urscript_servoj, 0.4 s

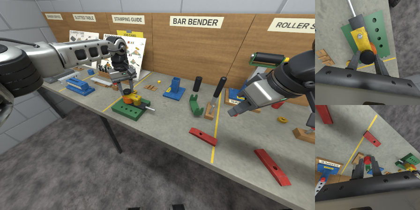R joints 117 80 -94 139 -83 87 -136, 336 -258 183, 33 9 -94, -26 97 0, 21. L joints 98 16 -102 54 -77 87 -117, 580 128 101, -1 -1 -100, -45 90 0, 41. Torso joints 391. Base. Head -3 42. Camera 123 -5 411, 74 -4 -67, -5 -100 0
servoj([2.0434, 1.4015, -1.6364, 2.4243, -1.4570, 1.5208, -2.3682]) # right
rq_move(207) # right
servoj([1.7120, 0.2820, -1.7805, 0.9449, -1.3507, 1.5141, -2.0373]) # left
rq_move(160) # left
set_torso([0.391])
set_base([0.000, 0.000, 0.0000])
set_head([-0.0534, 0.7335])

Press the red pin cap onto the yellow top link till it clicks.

servoj([2.0440, 1.4001, -1.6361, 2.4253, -1.4568, 1.5213, -2.3661]) # right
rq_move(255) # right
servoj([1.6944, 0.2848, -1.7416, 0.9424, -1.3864, 1.5368, -2.7022]) # left
rq_move(183) # left
set_base([0.000, 0.000, -0.0001])
